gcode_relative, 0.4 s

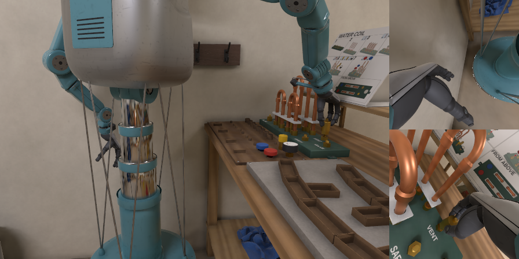R 369 -594 856, 0 -1 -100, 86 -50 0, 23, tips 15 27 124, 22 65 125, 4 65 125. L 71 255 622, -52 0 -85, -85 0 52, 96, tips 15 12 123, 21 -106 124, 4 -106 125. Base. Camera -720 -690 1078, 83 50 -25, 52 -85 0

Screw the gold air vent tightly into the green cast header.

T1 G91 G1 X-0.1 Y0.1 Z-4.9 A0.0 B0.0 C0.0 S7.8
